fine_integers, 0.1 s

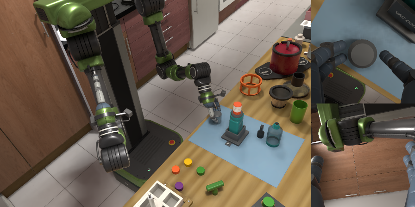R 337 -390 1186, -81 58 -2, -3 -8 -100, 126, tips 0 -75 146, 12 74 147, -12 74 147. L 546 48 810, 31 15 -94, 44 -90 0, 52, tips 0 35 145, 12 -34 146, -12 -34 146. Base. Camera 976 -772 1745, -53 53 -66, 79 60 -15
33653,-38989,118577,-14924,-6935,8009,12610,0,-7485,14559,1151,7362,14674,-1152,7363,14674,54608,4768,80982,-29443,-6765,-5147,5239,0,3539,14499,1151,-3430,14648,-1152,-3390,14629,0,0,0

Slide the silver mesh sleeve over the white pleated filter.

33644,-38993,118575,-14929,-6930,8014,12610,0,-7483,14560,1151,7360,14675,-1152,7360,14675,54641,4770,80917,-29446,-6764,-5145,4352,0,2739,14499,1152,-2630,14648,-1152,-2590,14629,1,2,2
